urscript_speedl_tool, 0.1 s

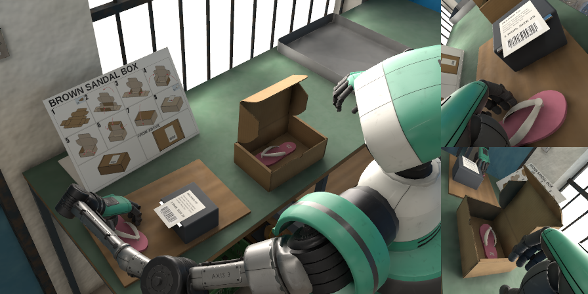R 384 875 1097, -26 97 -1, -97 -26 -3, 35, tips 15 22 124, 21 72 125, 4 72 126, -13 72 122, -27 75 109. L -252 1023 756, 0 100 -2, -67 -1 -74, 73, tips 15 -3 124, 21 -90 125, 4 -91 125, -12 -91 121, -27 -87 110. Base. Camera 1867, 0 69 73, 100 -1 0

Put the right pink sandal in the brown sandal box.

speedl(in_tool([0.000, 0.000, 0.000, 0.00, 0.00, 0.00]), a=5) # right
rq_move(162) # right
set_thumb([0.000, 0.000, 0.000]) # right
set_index([0.000, 0.000, 0.000]) # right
set_middle([0.000, 0.000, 0.000]) # right
set_ring([0.000, 0.000, 0.000]) # right
set_little([0.000, 0.000, 0.000]) # right
speedl(in_tool([0.000, 0.000, 0.000, 0.00, 0.00, 0.00]), a=5) # left
rq_move(84) # left
set_thumb([0.001, -0.018, 0.000]) # left
set_index([0.000, 0.032, 0.000]) # left
set_middle([0.000, 0.021, 0.000]) # left
set_ring([0.000, 0.025, 0.000]) # left
set_little([0.000, 0.000, 0.000]) # left
set_base([0.000, 0.000, 0.00])
